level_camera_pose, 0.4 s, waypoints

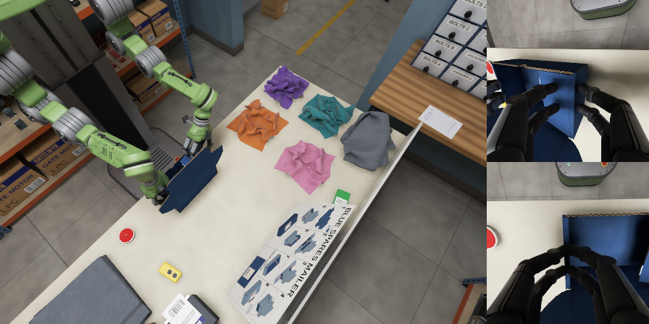R -313 926 338, 0 100 -1, 63 0 77, 0, tips 19 -5 145, 18 6 145, -18 5 145, -18 -8 145. L -204 934 510, -22 90 -38, 60 44 67, 30, tips 19 23 147, 18 -23 147, -18 -21 146, -18 23 147. Base. Camera 1806, -2 89 45, 100 2 0
R422732335500600499563500577000t500500500i500500500m500500500r500500500 L449733378478590462560544567030t500500500i500500500m500500500r500500500 B500500500

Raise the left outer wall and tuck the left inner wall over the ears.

R421734335500600500564500577000t500518490i500473483m500471482r500529483 L448741376516598490563497578030t499500500m500498500r500499500
